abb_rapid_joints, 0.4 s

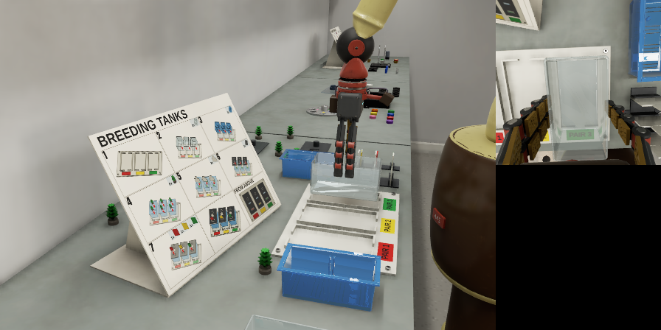R joints 10 3 34 119 0 24 10, 414 -68 100, 0 0 -100, -34 -94 0, 85. Torso joints 277. Base. Camera 685 967 479, -3 -94 -34, -100 3 -1
MoveAbsJ [10.1,2.6,33.8,119.0,-0.1,24.4,10.1], vmax, fine, tool0;
g_MoveTo 85.2;
Set_torso [277.1];
Set_base [0.0,0.0,0.0];

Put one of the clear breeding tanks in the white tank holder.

MoveAbsJ [10.2,2.7,33.9,118.9,-0.1,24.3,10.0], vmax, fine, tool0;
g_MoveTo 77.7;
